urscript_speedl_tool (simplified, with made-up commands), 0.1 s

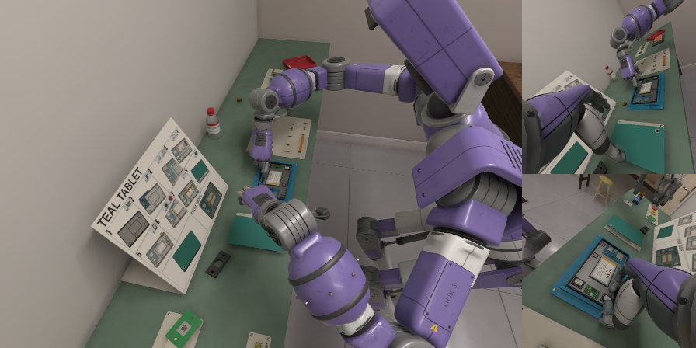R 8 703 717, 10 97 20, -23 22 -95, 9, tips 18 30 106, 18 63 108, 7 45 63, -10 43 55. L -13 592 432, -11 97 22, 44 25 -86, 83, tips 15 3 124, 21 -96 125, 4 -96 125, -12 -96 122. Base. Camera 714, -2 72 69, 100 2 0

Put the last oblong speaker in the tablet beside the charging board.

right: speedl(in_tool([0.070, -0.022, -0.023, -0.14, -0.11, -0.07]), a=5)
right: rq_move(234)
right: set_thumb([0.000, 0.000, 0.000])
right: set_index([0.000, 0.000, 0.000])
right: set_middle([0.000, 0.000, 0.030])
right: set_ring([0.000, 0.000, 0.030])
left: speedl(in_tool([0.000, 0.000, 0.000, 0.00, 0.00, 0.00]), a=5)
left: rq_move(33)
left: set_thumb([0.000, 0.000, 0.000])
left: set_index([0.000, 0.000, 0.000])
left: set_middle([0.000, 0.000, 0.000])
left: set_ring([0.000, 0.000, 0.000])
set_base([0.000, 0.000, 0.00])
